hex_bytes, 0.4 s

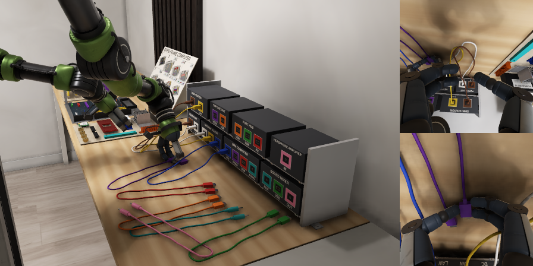R -95 524 1104, 5 100 3, -56 0 83, 17, tips 0 -19 129, 12 15 131, -12 15 131. L -253 424 1178, 52 82 24, -42 0 91, 25, tips 0 21 129, 12 -21 131, -12 -20 130. Base. Camera 1305, 0 36 93, 100 0 0

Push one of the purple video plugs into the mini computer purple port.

7FF8007F8800800800FFA8008CF78480075D7AD8007677B77FE802804800800800CE2800800800800800800800800800800800800
